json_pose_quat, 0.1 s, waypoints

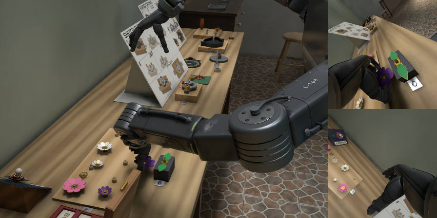R 566 -56 270, 0 0 -100, 100 0 0, 81, tips 13 -10 103, 18 89 104, 3 90 105, -11 90 102, -24 88 86. L 539 175 32, 7 -2 -100, -1 100 -2, 27, tips 14 -12 91, 13 -67 91, 5 -37 57, -8 -34 51, -18 -34 46. Base. Camera 375 938 582, 13 -88 -45, -99 -15 1
{"right": {"position": [0.566, -0.056, 0.270], "rotation": [0.000, -0.707, -0.707, 0.001], "gripper": 0.081, "thumb": [0.013, -0.010, 0.103], "index": [0.018, 0.089, 0.104], "middle": [0.003, 0.090, 0.105], "ring": [-0.011, 0.090, 0.102], "little": [-0.024, 0.088, 0.086]}, "left": {"position": [0.539, 0.175, 0.032], "rotation": [0.034, -0.005, 0.999, -0.008], "gripper": 0.027, "thumb": [0.014, -0.012, 0.091], "index": [0.013, -0.067, 0.091], "middle": [0.005, -0.037, 0.057], "ring": [-0.008, -0.034, 0.051], "little": [-0.018, -0.034, 0.046]}, "base": [0.000, 0.000, 0.000]}

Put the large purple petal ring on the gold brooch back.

{"right": {"position": [0.567, -0.056, 0.270]}, "left": {"position": [0.529, 0.174, 0.062], "rotation": [0.027, -0.027, 0.999, -0.009], "gripper": 0.023, "thumb": [0.013, -0.014, 0.090], "index": [0.014, -0.063, 0.090], "middle": [0.005, -0.037, 0.058]}}
